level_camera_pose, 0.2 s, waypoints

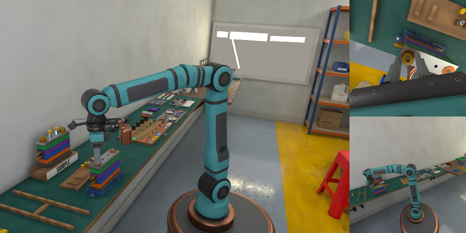R -264 501 917, 0 100 0, -30 0 95, 32. Base. Camera 1442, 2 32 95, 100 -6 0
R434625479500600500470500595032 B500500500

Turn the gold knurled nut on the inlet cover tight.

R434626479500600500464500593000
